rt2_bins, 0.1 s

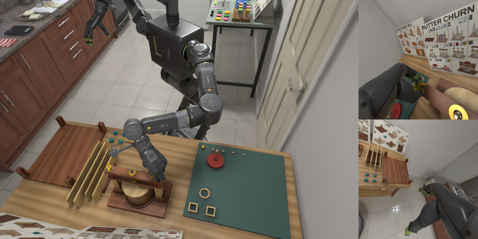R 273 -318 437, 0 0 -100, 100 0 0, 96, tips 15 -12 123, 21 106 124, 4 106 125, -13 107 122, -28 104 102. L 511 461 237, 0 0 -100, 3 -100 0, 11, tips 15 -33 124, 23 -57 125, 5 -60 126, -10 -40 59, -21 -40 54. Base. Camera 696 862 1042, -42 -52 -74, -74 67 -4

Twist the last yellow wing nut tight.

0 128 128 128 128 128 128 0 128 128 128 128 128 128 128 128 128 128 128 128 128 128 128 128 128 128 128 128 116 255 128 128 128 128 128 128 128 128 128 128 128 128 128 128 128 128 128 128
